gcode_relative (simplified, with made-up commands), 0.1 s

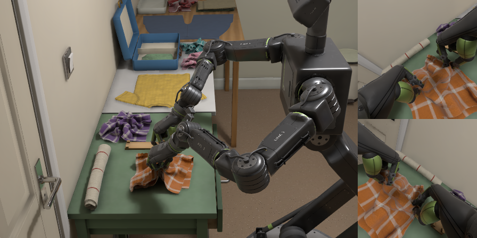R 529 0 841, -1 17 -98, 99 17 2, 0, tips 16 41 121, 25 51 126, 7 60 122, -10 43 56, -22 41 51. L 532 121 842, -2 -18 -98, -99 17 -1, 0, tips 12 -45 122, 26 -51 126, 5 -61 122, -10 -43 56, -22 -42 51. Base. Camera 398 1498 1828, 4 -87 -50, -100 -3 -3

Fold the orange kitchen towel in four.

T1 G91 G1 X-0.3 Y0.4 Z10.5
T2 G91 G1 X0.3 Y-0.6 Z9.4
